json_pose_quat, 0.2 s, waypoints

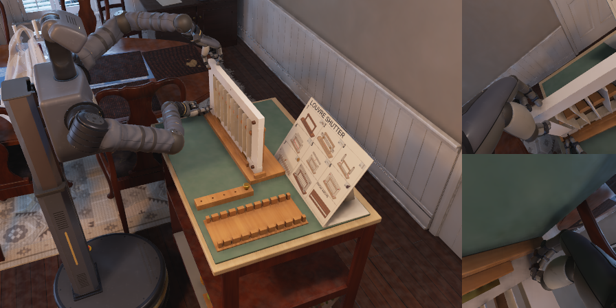R 606 209 64, 100 -1 -7, -4 77 -64, 5, tips 15 36 124, 24 56 124, 5 56 124, -10 43 56, -22 41 51. L 632 162 318, 5 -1 -100, -100 0 -5, 17, tips 15 -23 124, 16 -67 125, 6 -43 74, -10 -40 66, -21 -39 59. Base. Camera 47 -1435 1191, 30 72 -63, 92 -39 -1
{"right": {"position": [0.606, 0.209, 0.064], "rotation": [0.639, -0.247, 0.690, -0.233], "gripper": 0.005, "thumb": [0.015, 0.036, 0.124], "index": [0.024, 0.056, 0.124], "middle": [0.005, 0.056, 0.124], "ring": [-0.010, 0.043, 0.056], "little": [-0.022, 0.041, 0.051]}, "left": {"position": [0.632, 0.162, 0.318], "rotation": [0.014, -0.708, 0.706, -0.018], "gripper": 0.017, "thumb": [0.015, -0.023, 0.124], "index": [0.016, -0.067, 0.125], "middle": [0.006, -0.043, 0.074], "ring": [-0.010, -0.040, 0.066], "little": [-0.021, -0.039, 0.059]}, "base": [0.000, 0.000, 0.000]}

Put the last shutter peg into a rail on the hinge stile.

{"right": {"position": [0.613, 0.210, 0.061], "rotation": [0.640, -0.245, 0.688, -0.238], "gripper": 0.000, "thumb": [0.017, 0.053, 0.118], "index": [0.022, 0.047, 0.121], "middle": [0.005, 0.047, 0.119], "little": [-0.021, 0.041, 0.051]}, "left": {"position": [0.632, 0.164, 0.299], "rotation": [0.003, -0.705, 0.709, -0.001], "gripper": 0.020, "thumb": [0.015, -0.024, 0.125], "index": [0.015, -0.074, 0.127], "middle": [0.006, -0.044, 0.074], "little": [-0.021, -0.039, 0.060]}}
